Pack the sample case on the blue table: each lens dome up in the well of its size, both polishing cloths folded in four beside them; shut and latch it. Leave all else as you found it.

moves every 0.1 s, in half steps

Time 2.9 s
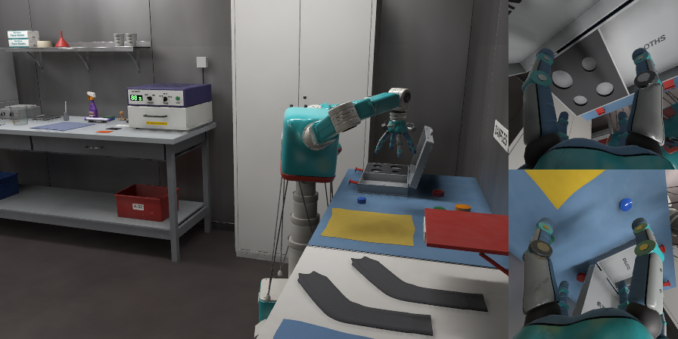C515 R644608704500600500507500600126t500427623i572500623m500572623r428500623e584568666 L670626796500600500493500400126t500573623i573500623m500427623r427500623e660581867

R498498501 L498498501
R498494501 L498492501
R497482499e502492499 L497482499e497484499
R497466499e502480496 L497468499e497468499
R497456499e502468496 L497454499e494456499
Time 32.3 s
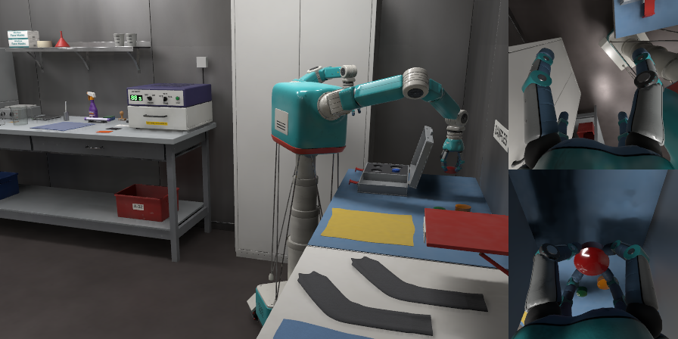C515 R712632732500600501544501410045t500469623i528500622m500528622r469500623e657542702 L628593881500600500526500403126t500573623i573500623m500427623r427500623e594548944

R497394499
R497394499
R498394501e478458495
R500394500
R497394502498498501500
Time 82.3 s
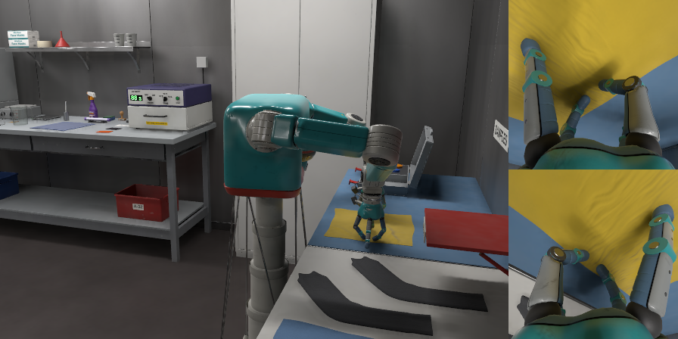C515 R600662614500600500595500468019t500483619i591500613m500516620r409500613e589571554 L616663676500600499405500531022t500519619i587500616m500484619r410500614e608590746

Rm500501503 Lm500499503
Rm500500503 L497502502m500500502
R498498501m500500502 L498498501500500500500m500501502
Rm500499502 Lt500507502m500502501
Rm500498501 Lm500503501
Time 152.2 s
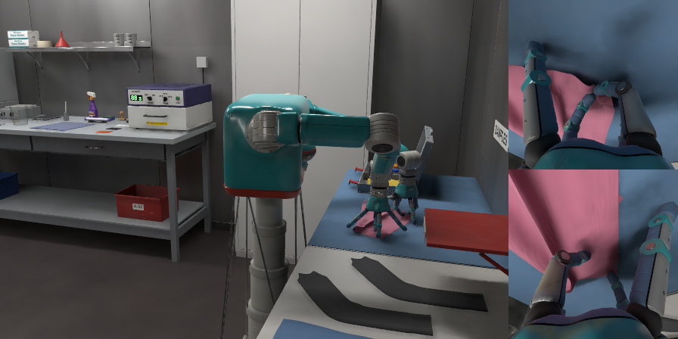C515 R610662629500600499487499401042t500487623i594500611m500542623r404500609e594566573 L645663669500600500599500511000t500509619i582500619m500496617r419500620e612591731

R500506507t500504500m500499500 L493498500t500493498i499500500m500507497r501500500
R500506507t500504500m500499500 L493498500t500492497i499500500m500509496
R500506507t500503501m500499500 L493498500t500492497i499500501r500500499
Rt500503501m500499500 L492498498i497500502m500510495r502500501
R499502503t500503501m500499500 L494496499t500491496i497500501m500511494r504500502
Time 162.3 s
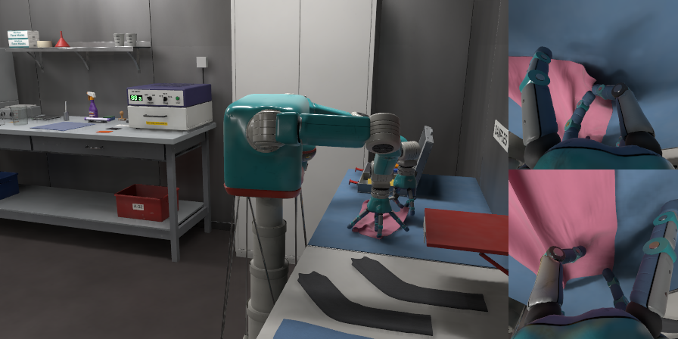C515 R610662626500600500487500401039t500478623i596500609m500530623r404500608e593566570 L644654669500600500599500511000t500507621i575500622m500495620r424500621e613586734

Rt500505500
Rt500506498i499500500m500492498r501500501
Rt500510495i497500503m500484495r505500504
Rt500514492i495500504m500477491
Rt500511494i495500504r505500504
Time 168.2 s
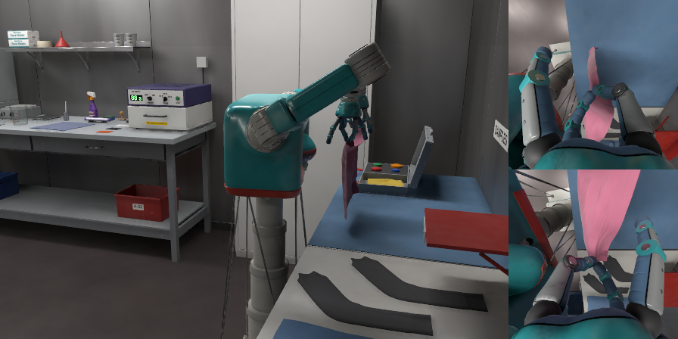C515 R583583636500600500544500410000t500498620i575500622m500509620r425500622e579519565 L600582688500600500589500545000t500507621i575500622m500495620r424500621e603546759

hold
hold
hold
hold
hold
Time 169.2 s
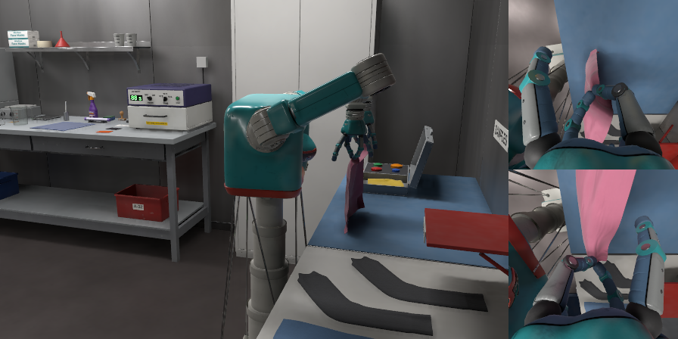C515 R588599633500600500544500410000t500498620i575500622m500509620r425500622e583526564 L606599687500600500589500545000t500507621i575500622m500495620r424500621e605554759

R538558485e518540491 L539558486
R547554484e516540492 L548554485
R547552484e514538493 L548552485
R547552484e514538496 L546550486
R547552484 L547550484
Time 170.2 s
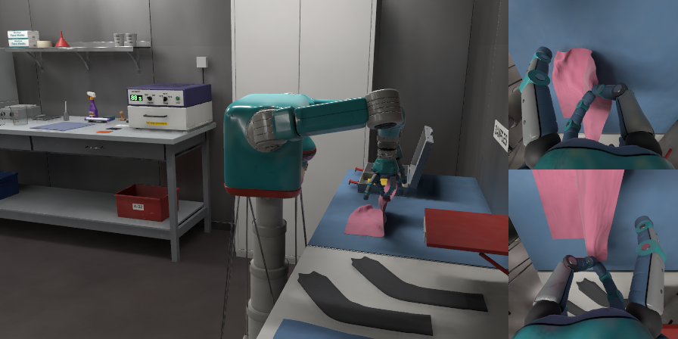C515 R614629624499600500544500410000t500498620i575500622m500509620r425500622e590548562 L633629678500600500589500545000t500507621i575500622m500495620r424500621e611573749

R548550485 L547550484
R547550484 L548552485
R545550485502500499500 L547552484
R548550483 L548548483
R550548481 L551546483
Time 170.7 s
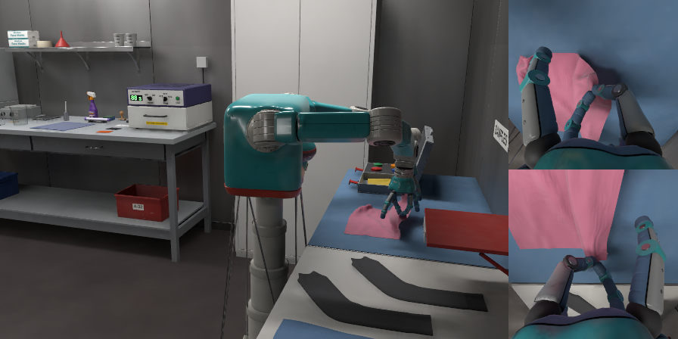C515 R627642620499600500544500410000t500498620i575500622m500509620r425500622e592560564 L645642674500600500589500545000t500507621i575500622m500495620r424500621e613580739

R553544482 L553544482
R556540483 L554542481
R557538482 L554538481
R557540482 L556538480
R557540482 L559538480
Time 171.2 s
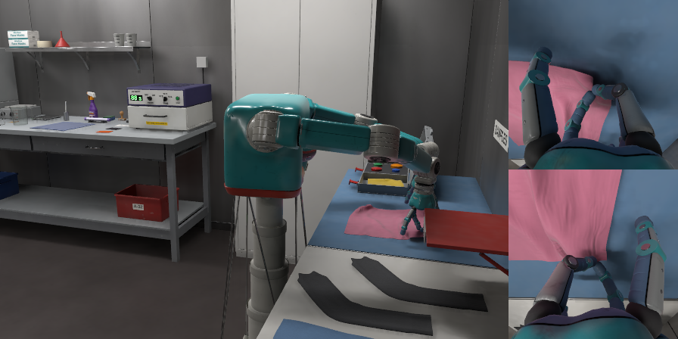C515 R644656614499600500544501410000t500498620i575500622m500509620r425500622e593573571 L662656668500600500590500544000t500507621i575500622m500495620r424500621e615586723

R553536482 L553536482500500500500
R533520488t500501498i505500497m500494497r494500497 L532520491t500498497i506500497m500505496r495500498
Rt500488501i512500494m500506501r488500494 Lt500509501i512500494m500491501r489500494
Rt500479502i516500490m500515503r482500489 Lt500517502i516500491m500481503r485500491
Rt500478503i514500490m500518504r486500491 Lt500518503i514500491m500479504
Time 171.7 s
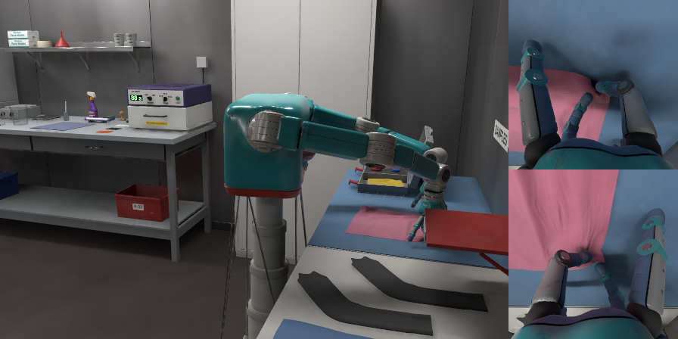C515 R650660613499600500544500410018t500484622i589500615m500516621r412500615e592580578 L668660666500600500590500544018t500518622i588500616m500486621r414500616e614588711

Rt500486502i510500492m500513503r489500492 Lt500511502i509500493m500485503r490500493
Rt500495501i508500493m500506501 Li505500496r493500495
Rr496500497 Lr495500496
Ri503500497 Lr496500497
Ri503500497 Li503500497
Li503500498
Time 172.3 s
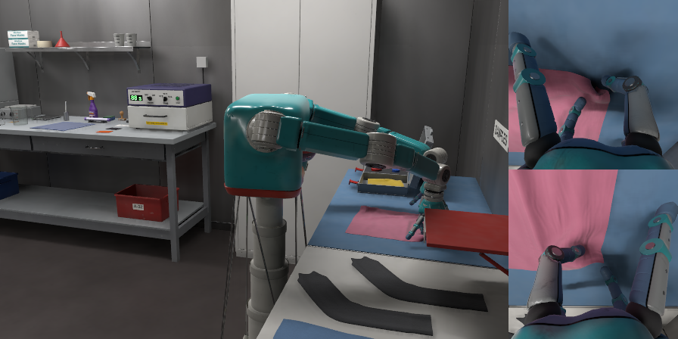C515 R650660612499600500544500410036t500475623i594500611m500525623r404500609e592580577 L668660666500600500590500545036t500525623i594500611m500475623r403500608e614588712

hold
hold
R497490499 L497490499
R497484499 L497484499
R498474501 L498474501
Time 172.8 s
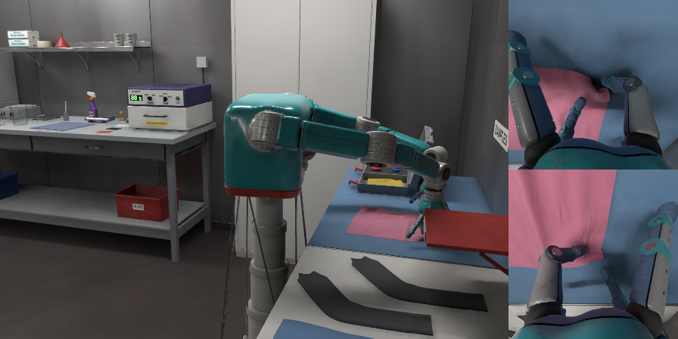C515 R650658612500600500544500410036t500475623i594500611m500525623r404500609e593579577 L668658666500600500590500545036t500525623i596500609m500475623r403500608e614588712

R498464501t500503500i502500498m500497500 L497466499t500497500m500503500
R494446502500506500500t500504498m500495498 L494446502500506500500t500496499i500500501m500504499r501500501
R485432503500516500500t500503500m500497500 L487430506500516500500t500497500m500502500
R469434508500536500500t500505498i502500498m500494498 L472432511500536500500t500496499m500505499
R453446512500556500500t500500501i503500497m500500501 L454446518500556500500t500492497i497500503m500512496r503500502
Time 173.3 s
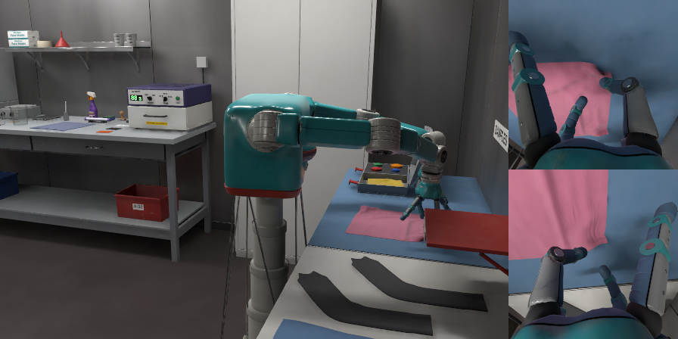C515 R645644614500600500526500403026t500480622i593500611m500520622r404500609e593568570 L664644668500600500597500526028t500521623i595500610m500479622r404500609e616581720

R446456512498564501500t500504499i502500498m500494498r500500499e497446471 L448456522500566500500t500498499i501500499m500502499r500500499
R444462513498566501500t500498501i503500497m500502501r499500499 L448462522500566500500t500503501m500497501r499500499
R445464515500568500500m500502501 L448464522500566500500t500505502
R444464513500568500500r497500497 L447462521500566500500m500496502
R444462513501568502500 L447462521501566502500
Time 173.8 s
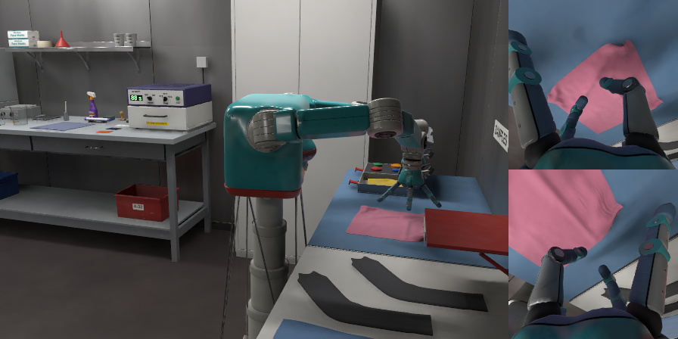C515 R632635617500600500471500404028t500479623i593500612m500521623r405500610e592554563 L651635673501600500595499470029t500521623i596500609m500479623r404500608e615575737

R445462515501568502500 L448462522501566502500
R447464514498568501500 L449462521500566500500
R445464515498568501500 L448462520500566500500
R447464514500566500500e488452500 L448464520501566502500
R451468513500560500500 L454468518501560502500
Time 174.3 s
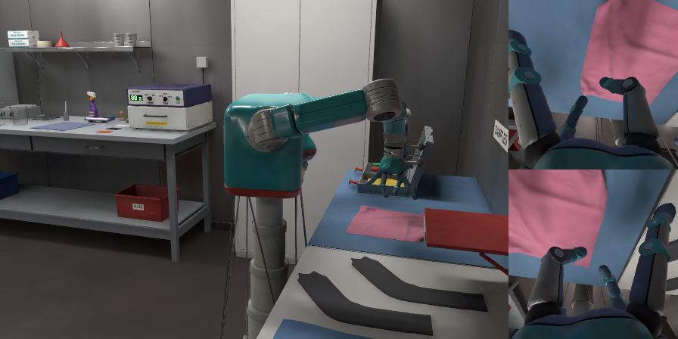C515 R616625621500600500417500445029t500479623i592500612m500521623r406500610e589542562 L636624680500600500555500416030t500522623i596500609m500478623r404500608e612569747

R468478506500540500500 L470478513500538500500
R485490503501516502500 L487490506500514500500
hold
hold
L498496501500500500500
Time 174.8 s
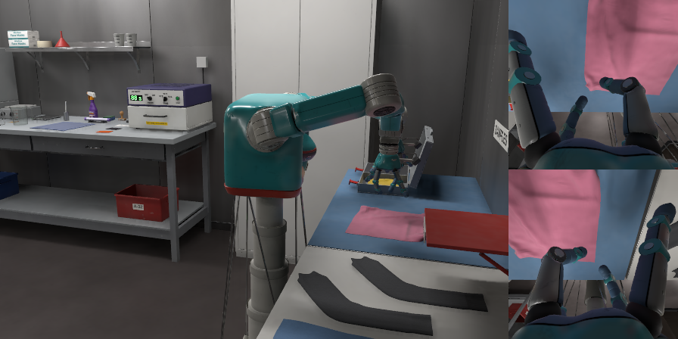C515 R613623622500600500411500455029t500479623i592500612m500521623r406500610e588539561 L634623681500600500545500411030t500522623i596500609m500478623r404500608e610567750

R498496501
R500498500500504500500t500496500m500505500 L499498498500504500500t500505500m500496500
R504512502500524500500t500487500m500513500 L503504498500530500500t500513500m500487500
R508526502498546501500t500486500m500514500 L506510498500556500500t500513500m500486500
R510532501498554501500 L506514498500568500500m500489500
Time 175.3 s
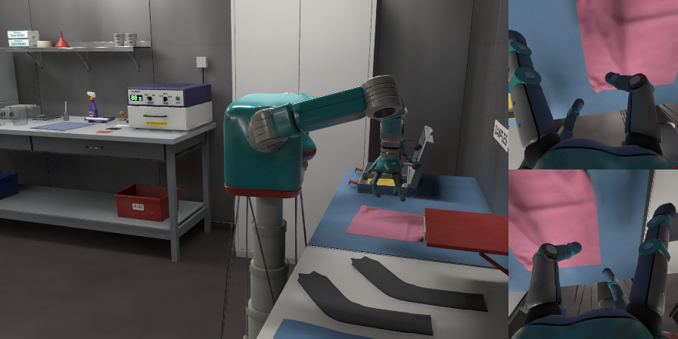C515 R615627622499600500403499477052t500467623i592500612m500532623r406500610e588540563 L635624680500600500518500402052t500533623i596500609m500468623r404500608e611568749

R510532501499556498500 L506514498500572500500t500504500
R510532501499556498500 L506512498500572500500
R510530501500556500500 L506512498500570500500
R510530501500556500500 L506512498500570500500
R510528501500552500500 L508512497500572500500
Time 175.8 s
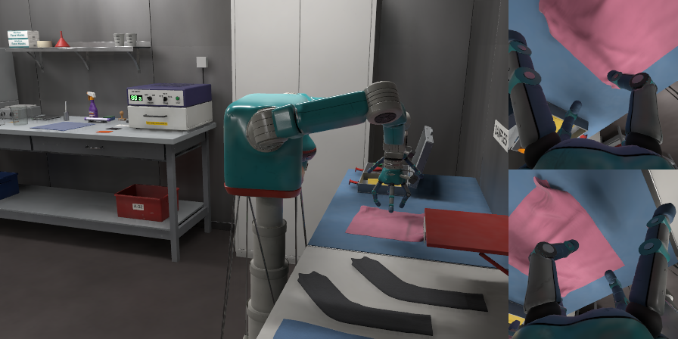C515 R618636622499600500404500529058t500464623i592500612m500536623r406500610e590544567 L637629680500600500452500412058t500535623i596500609m500464623r404500608e611570748

R506518501500532500500 L508512497500572500500
L505512497502572499500
L505512497502570499500
L508512497500570500500
L506512498501572502500
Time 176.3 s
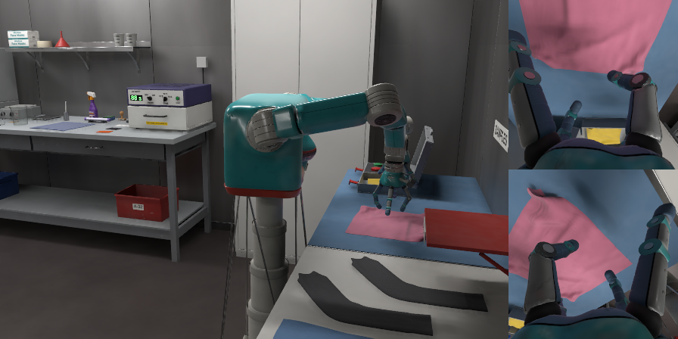C515 R619638622499600500407499538058t500464623i592500612m500536623r406500610e591546568 L639633679500600500408500461058t500535623i596500609m500464623r404500608e612571746

L506512498500572500500
L508512497500572500500
L506512498500570500500
L506512498500570500500
L506510498500564500500
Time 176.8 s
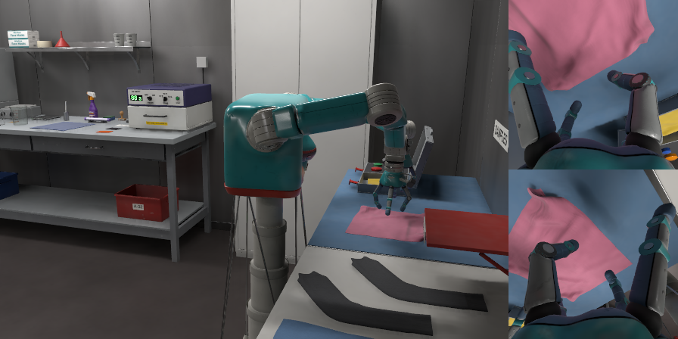C515 R619638622499600500407499538058t500464623i592500612m500536623r406500610e591546568 L642637678500600500403500526058t500535623i596500609m500464623r404500608e612573745

L503506498500540500500
L500500500500516500500
hold
hold
hold
R499536503 L499536491
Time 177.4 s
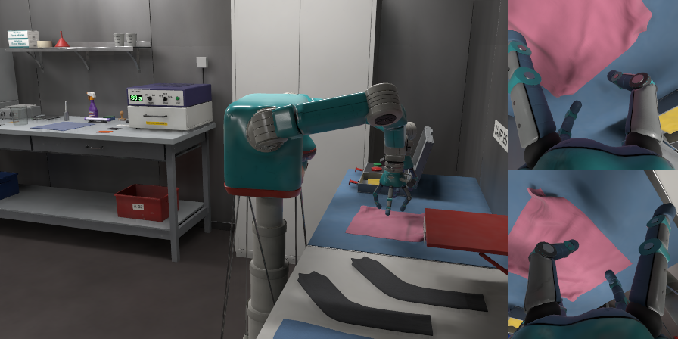C515 R619638622499600500407499538058t500464623i592500612m500536623r406500610e591546568 L642638678500600500407500538058t500535623i596500609m500464623r404500608e612573744

R499574506 L500574486
R499584506 L501586487
R499574503e509548525 L500574493
R497554502e506536520 L498556497
R497538502 L496542501
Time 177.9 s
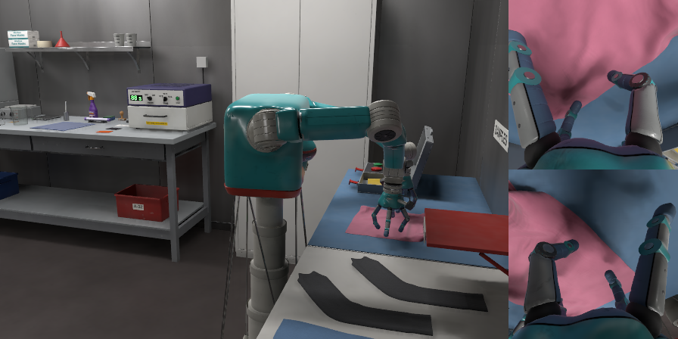C515 R619657623499600500407499538058t500464623i592500612m500536623r406500610e593559573 L642657676500600500407500538058t500535623i596500608m500464623r404500608e612584739

R498530501 L497530499
R499522498 L500524500
R498512501 L500512500
hold
R498508501500500500500 L498506501
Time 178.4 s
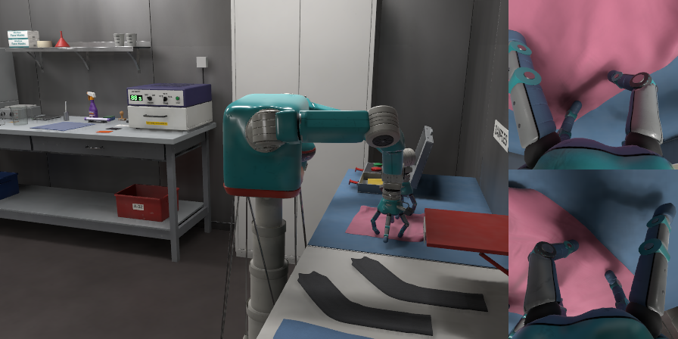C515 R619662623500600500407500538058t500464623i592500612m500536622r406500610e594562574 L642662675500600500407500538058t500536623i596500608m500464623r404500608e612587738

Rt500502500m500496500r498500499
Rt500506499i502500499m500491499r501500500
Rt500510498i499500501m500485497r503500503 Lt500496501m500503501
Rt500514497i496500503m500480495r505500504 Lt500496500m500504500
Rt500514496i494500504m500480494r505500504 Lt500495500
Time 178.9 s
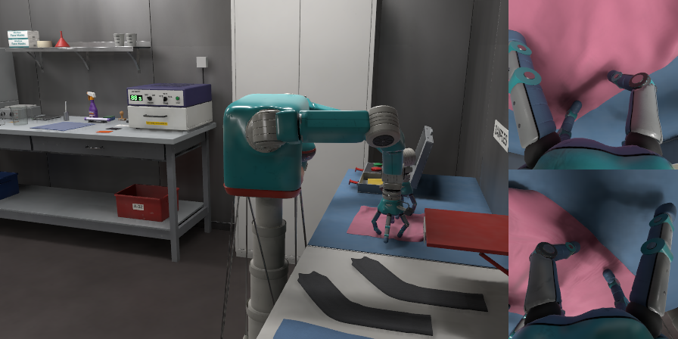C515 R619662623501600500407501538045t500468622i592500612m500527621r408500612e594562574 L642662675500600500407500538057t500535623i596500608m500465623r404500608e612587738

R494504502t500514496i494500504m500486495r505500504 Lt500499500m500505500
Rt500513497i494500504m500491498r506500504
R496502501t500496503i509500493m500508506r493500494
Rt500497504m500507506 Lm500505500
Rt500491504m500505505 Lt500499500m500505500
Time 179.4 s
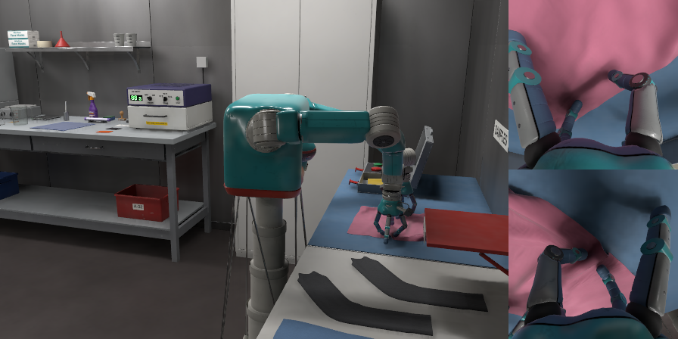C515 R619662623500600500407500538024t500479620i592500612m500517620r408500612e594562574 L643662675500600499407500538057t500536624i596500608m500466623r404500608e612587738

Rm500502503
Rm500501503 Lt500496499m500505499
Rm500500503 Lt500490497i497500503m500513496r504500503
Rm500500502 Lt500484496i495500504m500521493r505500504
Rm500499502 Lt500484496i495500504m500521493r505500504
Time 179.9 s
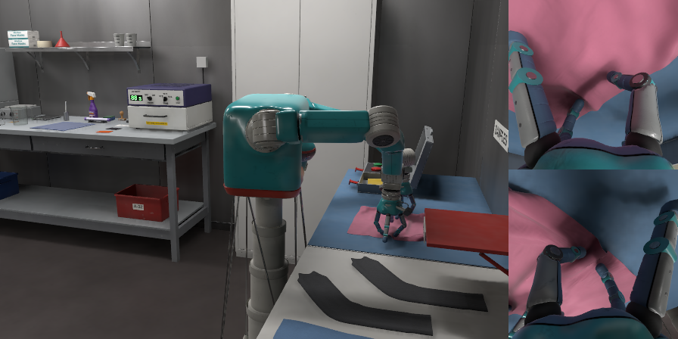C515 R618662623500600500407500538024t500477621i596500609m500514621r404500608e594562574 L642662676500600500407500538045t500533622i594500610m500475621r407500611e612587738

Rm500498502 Lt500485496i495500504m500514495r505500504
Lt500488497i495500504m500509498r505500504
Rt500501501m500497499r501500501 Lt500491498i495500504m500506499r505500504
Rt500508498i497500502m500490494r503500503 Lt500494499i494500504m500506499r506500504
Rt500513496i494500505m500483490r505500504 Lt500494499i494500504m500506498r506500504
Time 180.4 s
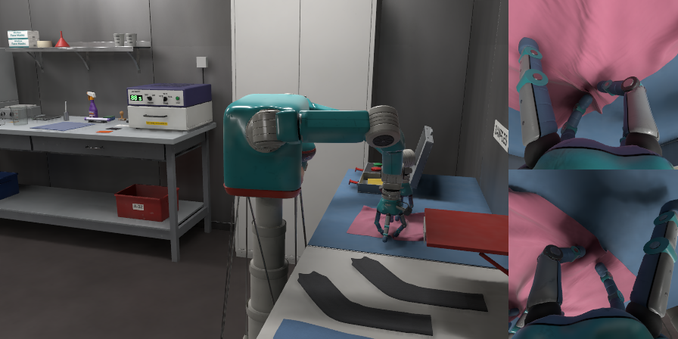C515 R619662623500600500407500538020t500477621i596500609m500511621r404500609e594562574 L642663675500600500407500538013t500516618i587500616m500489617r413500616e612587738

Rt500511496r505500504 Lt500495499m500507498r506500504
Ri495500504m500490495r505500504 Lt500495500i496500503m500507498r506500503
Rt500506498i495500504r505500504 Lt500496500m500506499r504500502
Ri495500504m500497500r505500504 Lt500495499i499500501m500506498
Rt500506498i494500504m500497499r506500504 Lt500494499i502500499m500507498r503500501
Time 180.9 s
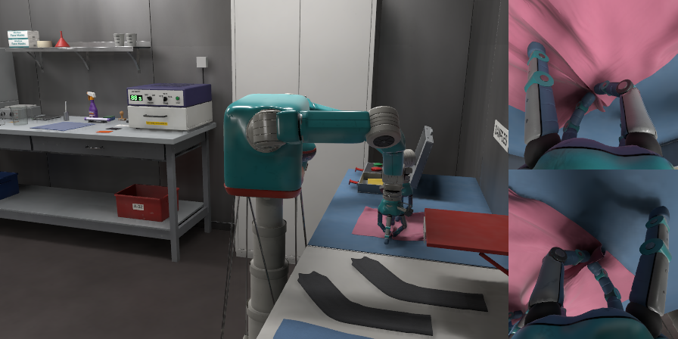C515 R619662623500600500407501538000t500485619i588500615m500498614r412500615e594562574 L642663675500600500407500538003t500511619i582500619m500495617r421500620e612587738

Rt500507498m500496499r506500504 Lt500493498m500508497
Rt500509497i498500501m500495498r506500503 Lt500492497m500509496r503500501
Ri497500502m500494498r505500503 Lt500492497m500510496r502500501
R494502502t500510496i496500502r504500502 Lt500492496m500510495
Rm500493497r505500502
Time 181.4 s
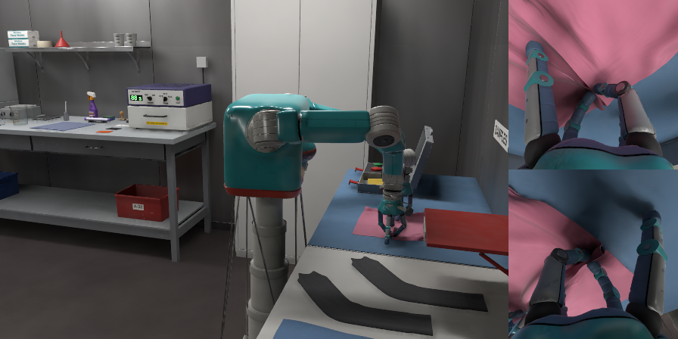C515 R619662623501600500407501538000t500485621i583500618m500497616r419500619e594562574 L642662675500600500407500538001t500510620i584500618m500495619r424500621e612587738

Rt500511495i498500501r504500502 Lt500491496m500511494
Ri498500501m500492496r504500502
Ri497500501
Ri498500501 Lm500512493
Ri498500501 Lt500491495
Ri498500501 Lm500513492
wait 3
Ri499500500
L498502501
R496500501 L498498501
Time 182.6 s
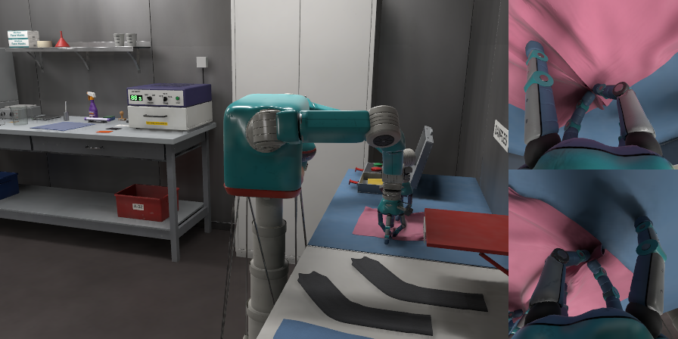C515 R619662623501600500407501538000t500485622i575500622m500497617r424500622e594562574 L642662675500600500407500538001t500508621i584500618m500494620r424500622e612587738

R496496501 L498494501
R497492499 L498492501
R498488501 L498488501
R498478501m500492494 L500476500
R498468501 L500468500
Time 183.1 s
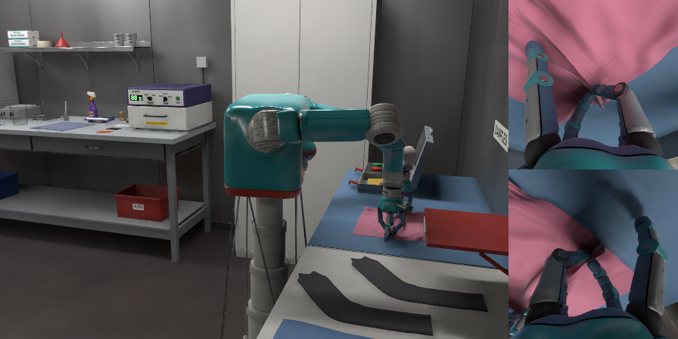C515 R619660623500600500407500538000t500485622i575500622m500497617r424500622e594560573 L642660676500600500407500538000t500508621i584500618m500495620r424500622e612585739

R500466500 L498466501
R499468498 L497470499
R497480499 L499480498
R498490501 L500490500
L498496501
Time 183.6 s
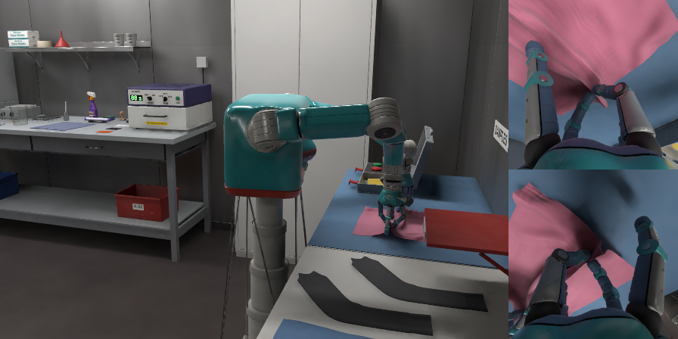C515 R619654623500600500407500538000t500485622i575500622m500497617r424500622e593556572 L643654675500600500407500538000t500508621i584500618m500495620r424500622e613582740

hold
hold
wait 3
R490472507 L491472511
R481446515 L484446520
R477436520 L480436525
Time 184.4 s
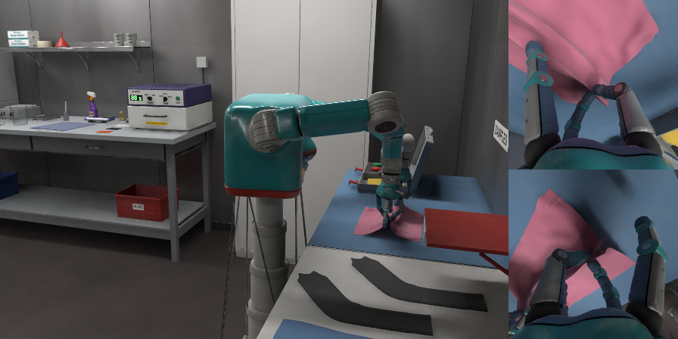C515 R617647625500600500407500538000t500485622i575500622m500497617r424500622e593552572 L640647678500600500407500538000t500508621i584500618m500495620r424500622e612579743

R477438520 L479438523
R482438519 L481438522
R480438518 L483440521
R479438519 L481438522
R479438519 L480438525
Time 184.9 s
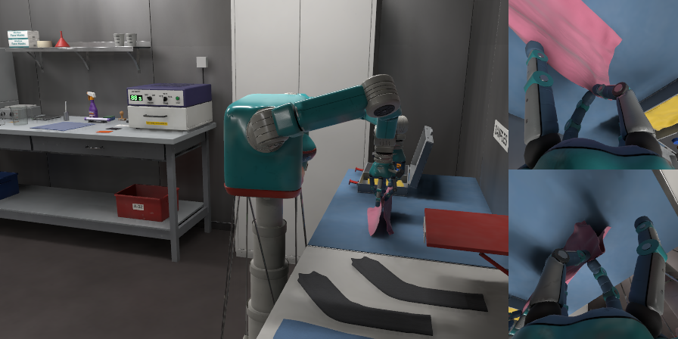C515 R611630630500600500407500538000t500485622i575500622m500497617r424500622e590540572 L636631685500600500407500537000t500508621i584500618m500495620r424500622e610570751

R479438519 L482438524
R477442520 L479442523
R468462521 L469458525
R461486521 L463482527e481480529
R474518515 L475516516
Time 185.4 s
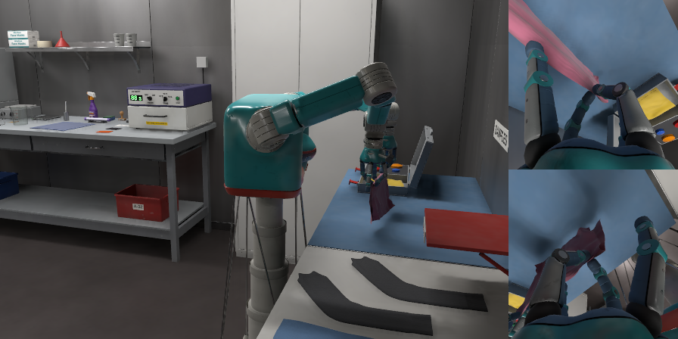C515 R605621635500600500407500538000t500485622i575500622m500497617r424500622e587532574 L629621691500600500407500537000t500508621i584500618m500495620r424500622e605562760

R493544504 L493542504
R516554492 L514554493
R529552486 L530554487
R537548483 L537548483
R538544482 L539544484
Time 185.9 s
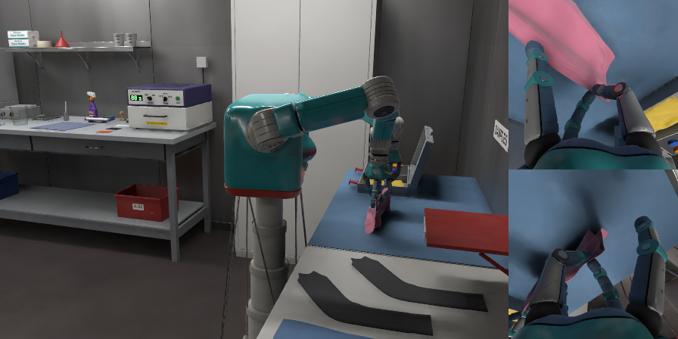C515 R610636633500600500407500538000t500485622i575500622m500497617r424500622e591542576 L635635688500600500407500538000t500508621i584500618m500495620r424500622e607570756

R540542481 L541544483
R541542483 L541544483
R540542481 L541542483
R540542481 L540542481
R543540481 L542540480
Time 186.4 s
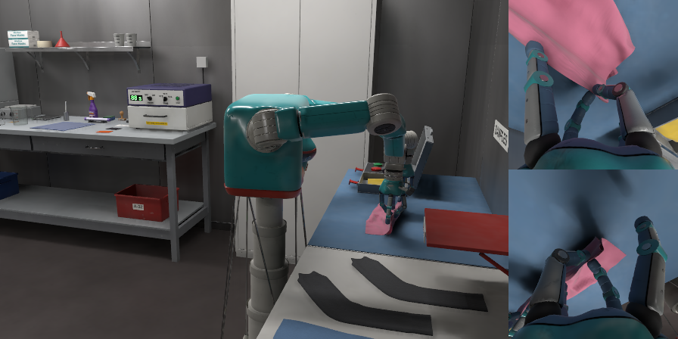C515 R622648628500600500407500538000t500485622i575500622m500497617r424500622e593553575 L647648683499600500407500538000t500508621i584500618m500495620r424500622e611577746

R545538480 L545538480
R546536479 L545536480
R546534479 L546534479
R545532480 L546530479
R540528481 L541528483
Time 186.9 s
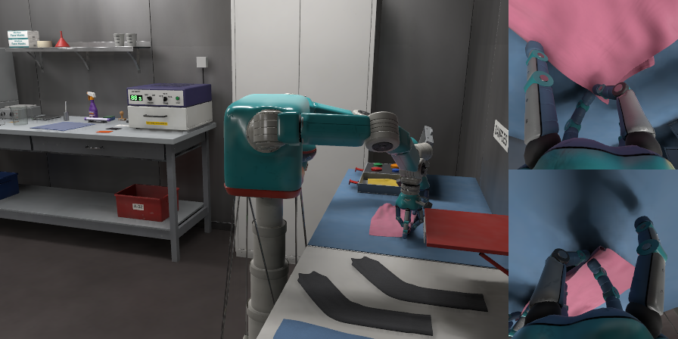C515 R635658622499600500407499538000t500485622i575500622m500497617r424500622e594566576 L660658677500600500407500538000t500508621i584500618m500495620r424500622e614584732

R526516488 L525516491
R511504495 L509504496
hold
hold
Rm500492495 L472490504502474499500
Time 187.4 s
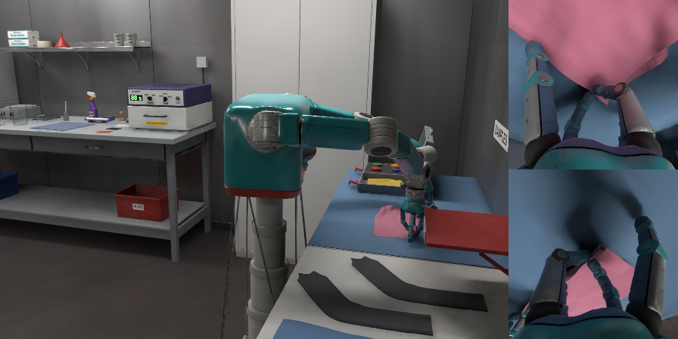C515 R638660621500600500407500538000t500485622i575500622m500497617r424500622e594570577 L662660676500600500406500535000t500508621i584500618m500495620r424500622e614586728

Rt500506497i506500497m500500499r495500497 L446484509500448500500
Rt500497500i512500494m500515504r488500493 L433482508500438500500
R498494501t500491501i518500489m500526506r481500487 L432484502500436500500
R497492499t500489502i514500491m500528506r484500489 L435488495500434500500
R498486501i510500492m500518503r489500492 L437488489500434500500
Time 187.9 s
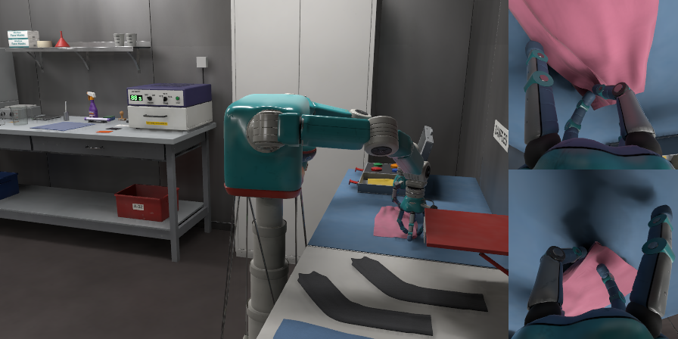C515 R637660621500600500407500538025t500478622i590500614m500516622r409500613e594569577 L646657677500600500401500483000t500507620i584500618m500495620r424500622e612584739

R498476501t500497501i506500495 L439490480500436500500
R498466497 L440492475500436500500
R491448482 L445492467500436500500
R481432464t500496500m500504500 L450492461500436500500
R466432448e488428441 L453494454499436498500
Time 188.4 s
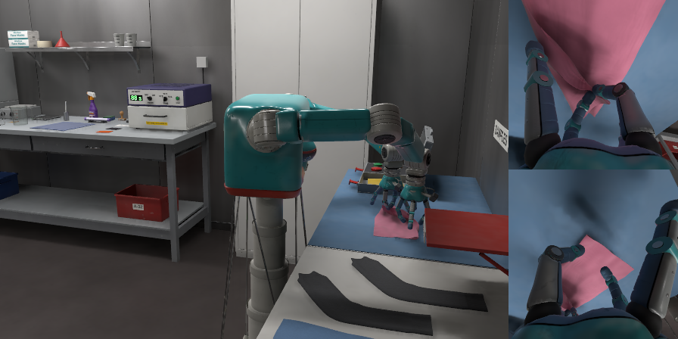C515 R635647616500600500407500538039t500473624i596500609m500526623r404500609e593560571 L630655668500600500433500426000t500507620i584500618m500495619r424500622e612587738

R450440439 L458496451499436498500
R438452435 L465496447500436500500
R429464429 L472496442500434500500
R426470427 L480498441499434498500
R423470426 L487498439499436498500
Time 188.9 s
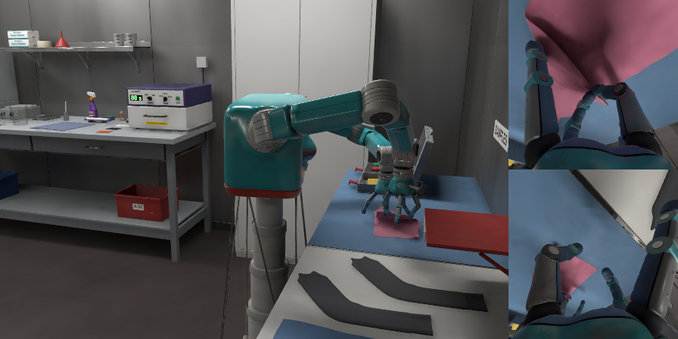C515 R619637599500600500407500538044t500471623i596500609m500528623r404500609e585543550 L622655655500600500481500402000t500507620i584500618m500496619r424500622e612592726

R424468428 L493500438498436501500
R424468428 L500500438500436500500
R426470427 L508500440499436498500
R426470427 L515500440499436498500
R425468430e419476436 L522502442500436500500
